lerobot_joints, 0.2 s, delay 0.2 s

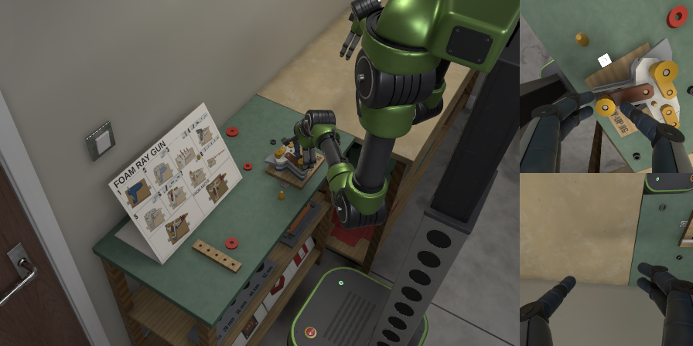R joints 27 -4 128 -32 -86 -127, 421 -460 297, 23 -11 -97, -7 99 -13, 86, tips 0 -52 145, 12 52 147, -12 51 146. L joints -46 -8 99 -9 -53 -167, 370 -54 92, 0 1 -100, 82 -57 -1, 36, tips 0 28 145, 12 -25 146, -12 -25 146. Torso joints 828. Base. Camera -117 1025 1281, 35 -59 -73, -84 -54 3
{"right_j1.pos": 27.1, "right_j2.pos": -3.8, "right_j3.pos": 128.2, "right_j4.pos": -32.5, "right_j5.pos": -86.3, "right_j6.pos": -126.6, "right_grip.pos": 69, "right_thumb_x.pos": 0.0, "right_thumb_y.pos": -52.3, "right_thumb_z.pos": 145.1, "right_index_x.pos": 11.5, "right_index_y.pos": 51.6, "right_index_z.pos": 146.7, "right_middle_x.pos": -11.5, "right_middle_y.pos": 50.9, "right_middle_z.pos": 146.5, "left_j1.pos": -45.7, "left_j2.pos": -7.6, "left_j3.pos": 99.5, "left_j4.pos": -9.1, "left_j5.pos": -53.2, "left_j6.pos": -166.6, "left_grip.pos": 28, "left_thumb_x.pos": 0.0, "left_thumb_y.pos": 27.7, "left_thumb_z.pos": 145.5, "left_index_x.pos": 11.5, "left_index_y.pos": -24.8, "left_index_z.pos": 146.5, "left_middle_x.pos": -11.5, "left_middle_y.pos": -25.4, "left_middle_z.pos": 146.4, "t1.pos": 827.8, "forward.pos": 0.0, "left.pos": 0.0, "turn_left.pos": 0.0}

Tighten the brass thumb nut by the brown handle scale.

{"right_j1.pos": 27.0, "right_j2.pos": -3.8, "right_j3.pos": 128.1, "right_j4.pos": -32.5, "right_j5.pos": -86.3, "right_j6.pos": -126.6, "right_grip.pos": 69, "right_thumb_x.pos": 0.0, "right_thumb_y.pos": -51.8, "right_thumb_z.pos": 145.1, "right_index_x.pos": 11.5, "right_index_y.pos": 51.4, "right_index_z.pos": 146.7, "right_middle_x.pos": -11.5, "right_middle_y.pos": 50.5, "right_middle_z.pos": 146.5, "left_j1.pos": -46.3, "left_j2.pos": -7.4, "left_j3.pos": 99.3, "left_j4.pos": -11.6, "left_j5.pos": -53.9, "left_j6.pos": -162.5, "left_grip.pos": 20, "left_thumb_x.pos": 0.0, "left_thumb_y.pos": 21.8, "left_thumb_z.pos": 144.2, "left_index_x.pos": 11.5, "left_index_y.pos": -21.8, "left_index_z.pos": 146.0, "left_middle_x.pos": -11.5, "left_middle_y.pos": -22.9, "left_middle_z.pos": 145.9, "t1.pos": 827.8, "forward.pos": 0.1, "left.pos": 0.1, "turn_left.pos": 0.0}
